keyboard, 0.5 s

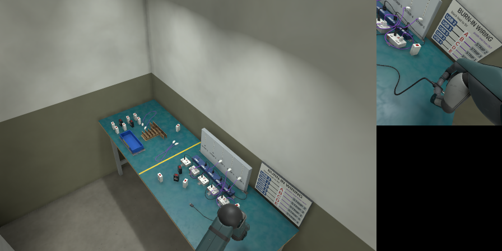R 320 1476 772, -7 100 7, 73 0 68, 0, tips 18 34 107, 19 53 108, 6 45 62. Base. Camera 1617, 1 65 76, 100 -1 0

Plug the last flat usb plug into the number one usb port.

> a2 f91 w2 q1 x1
